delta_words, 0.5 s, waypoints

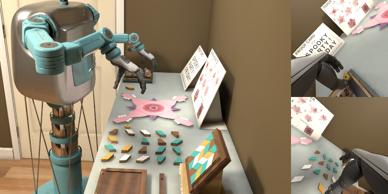R -53 476 1250, 0 100 0, 96 0 -28, 96, tips 15 -12 123, 21 106 124, 4 106 125. L 33 652 2045, 0 100 0, -98 1 22, 34, tips 15 -22 125, 24 -71 126, 7 -72 125. Base. Camera 733, 1 38 93, 100 -3 0

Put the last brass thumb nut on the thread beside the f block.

R right 0t500500500i500500500 L up 1 tipaway 0 close 1t500500500i500500500m500499500 B499490487
